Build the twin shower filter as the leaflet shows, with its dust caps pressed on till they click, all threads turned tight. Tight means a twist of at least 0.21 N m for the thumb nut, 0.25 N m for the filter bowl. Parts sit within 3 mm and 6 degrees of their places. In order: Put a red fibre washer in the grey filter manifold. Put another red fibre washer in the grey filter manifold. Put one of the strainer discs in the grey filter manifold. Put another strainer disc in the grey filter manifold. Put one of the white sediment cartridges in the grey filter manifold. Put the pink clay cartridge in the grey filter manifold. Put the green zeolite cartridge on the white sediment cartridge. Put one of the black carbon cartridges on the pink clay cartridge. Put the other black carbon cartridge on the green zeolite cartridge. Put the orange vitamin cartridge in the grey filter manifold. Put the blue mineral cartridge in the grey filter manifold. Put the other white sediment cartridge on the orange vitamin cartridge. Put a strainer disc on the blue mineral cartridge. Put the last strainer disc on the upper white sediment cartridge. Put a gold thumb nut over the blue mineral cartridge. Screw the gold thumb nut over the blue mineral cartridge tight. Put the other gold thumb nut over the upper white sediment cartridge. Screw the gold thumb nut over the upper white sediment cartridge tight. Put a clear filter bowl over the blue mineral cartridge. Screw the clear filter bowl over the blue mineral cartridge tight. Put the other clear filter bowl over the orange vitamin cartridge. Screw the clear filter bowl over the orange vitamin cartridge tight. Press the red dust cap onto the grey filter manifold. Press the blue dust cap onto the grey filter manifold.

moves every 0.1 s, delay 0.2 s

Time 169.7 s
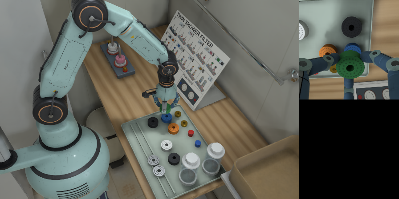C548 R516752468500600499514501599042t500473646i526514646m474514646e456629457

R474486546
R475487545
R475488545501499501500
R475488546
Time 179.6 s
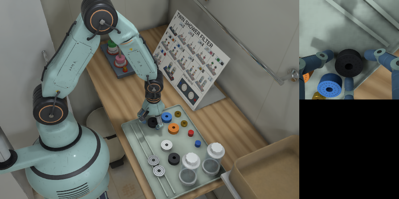C548 R505772462500600500451500587055t500464646i531518646m469518647e462633459

Rm504498500
Rt500504500i496498500m504498500
Rt500504500i497498500m504497500
Ri497498501m504497500
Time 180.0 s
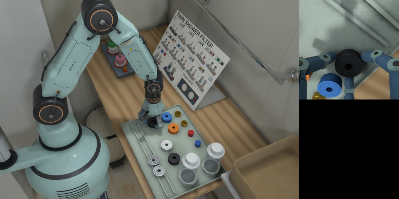C548 R505772462500600500451500587047t500468646i528516646m473516647e462633459

Rt500501500i498499500m503498499
Rt500506498i491495497m509495496
Rt500511496i485491493m515492493
Rt500513496i484491493m516491493
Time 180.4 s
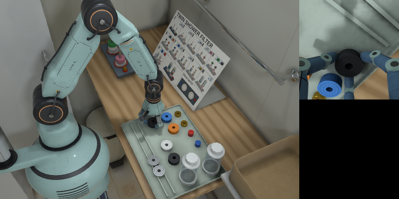C548 R505772462500600500451500587044t500469646i526515647m474515647e462633459

Rt500512496
hold
hold
R500494500
R499487502
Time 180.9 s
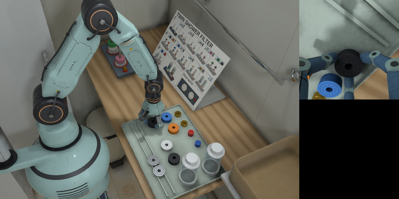C548 R505772462500600500451500587042t500470646i525514646m476514646e462633459

R495482510500501500500
R491479520500502500500
R487474530500504500500
R485469537500506500500
